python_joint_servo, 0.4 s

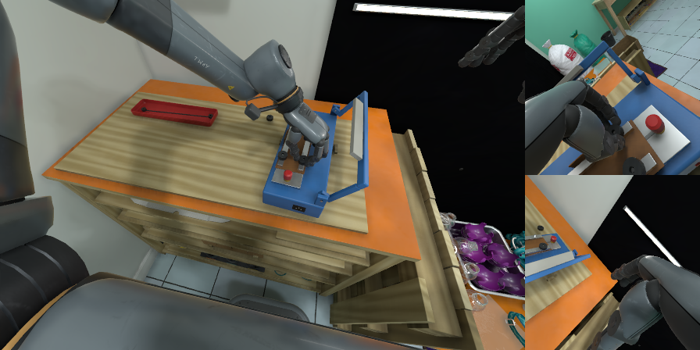R joints 46 92 -9 118 95 -85 28, 521 -303 321, 0 0 -100, 97 26 0, 96, tips 17 -13 122, 29 106 123, 6 107 125, -18 107 121. L joints 131 45 -141 105 13 40 75, 470 -21 111, 1 0 -100, 23 97 0, 14, tips 18 -31 123, 25 -61 124, 6 -62 124, -13 -42 57. Torso joints 595. Base. Camera 122 15 482, 59 12 -80, 19 -98 0
right.servo_j([0.808, 1.603, -0.162, 2.053, 1.664, -1.475, 0.485])
right.gripper.move(0.096)
right.move_thumb(0.017, -0.013, 0.122)
right.move_index(0.029, 0.106, 0.123)
right.move_middle(0.006, 0.107, 0.125)
right.move_ring(-0.018, 0.107, 0.121)
left.servo_j([2.284, 0.791, -2.467, 1.841, 0.233, 0.693, 1.316])
left.gripper.move(0.014)
left.move_thumb(0.018, -0.031, 0.123)
left.move_index(0.025, -0.061, 0.124)
left.move_middle(0.006, -0.062, 0.124)
left.move_ring(-0.013, -0.042, 0.057)
torso.move(0.595)
base.move(0.000, 0.000, 0.000)

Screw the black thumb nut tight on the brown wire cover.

right.servo_j([0.812, 1.602, -0.164, 2.053, 1.664, -1.478, 0.487])
right.move_index(0.029, 0.106, 0.124)
left.servo_j([2.069, 0.743, -2.235, 1.549, -0.100, 1.089, 1.203])
left.gripper.move(0.000)
left.move_thumb(0.019, -0.060, 0.111)
left.move_index(0.024, -0.046, 0.118)
left.move_middle(0.006, -0.047, 0.117)
left.move_ring(-0.013, -0.041, 0.057)
